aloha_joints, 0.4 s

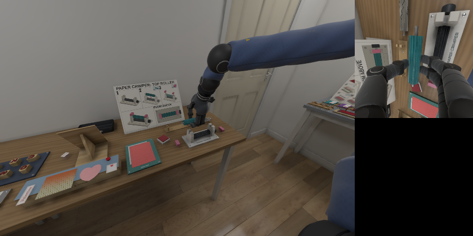R joints 139 51 -123 131 -67 4 -22, 673 -262 111, 40 7 -91, -90 -13 -40, 23, tips 0 -22 176, 15 23 177, -15 23 177. Torso joints 454. Base. Head -15 31. Camera 141 -29 473, 83 -22 -52, -26 -96 0
[2.428, 0.898, -2.150, 2.284, -1.166, 0.077, -0.386, 0.15, 0.000, -0.022, 0.176, 0.015, 0.023, 0.177, -0.015, 0.023, 0.177, 0.454, 0.000, 0.000, 0.000, -0.265, 0.542]

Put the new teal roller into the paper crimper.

[2.481, 0.994, -2.170, 2.372, -1.211, 0.085, -0.397, 0.05, 0.000, 0.001, 0.166, 0.015, 0.004, 0.171, -0.015, 0.005, 0.171, 0.454, 0.000, 0.000, 0.000, -0.265, 0.542]
